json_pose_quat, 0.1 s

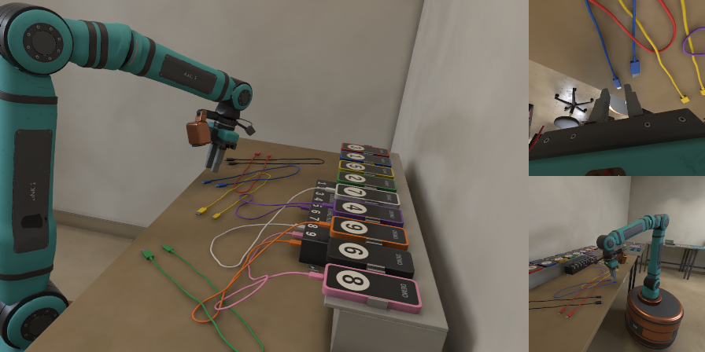R 443 380 53, -22 -14 -96, 54 -84 0, 26. Camera 495 -807 513, 8 92 -37, 99 -5 10
{"arm": {"position": [0.443, 0.380, 0.053], "rotation": [0.036, 0.951, 0.280, -0.128], "gripper": 0.026}}

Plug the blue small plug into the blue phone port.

{"arm": {"position": [0.439, 0.376, 0.025]}}
